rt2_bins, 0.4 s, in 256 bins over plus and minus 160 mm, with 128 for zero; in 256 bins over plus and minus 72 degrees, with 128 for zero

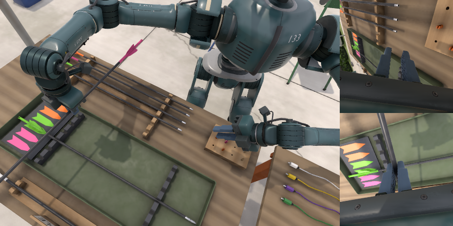R 416 -563 995, -3 -7 -100, 34 94 -7, 7. L 373 -90 950, -21 -69 -69, 36 61 -71, 20. Base. Camera 664 -260 1517, -50 -1 -87, -17 98 9

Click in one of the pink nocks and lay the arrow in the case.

0 178 145 118 125 128 186 255 114 163 104 174 144 188 208 128 128 128
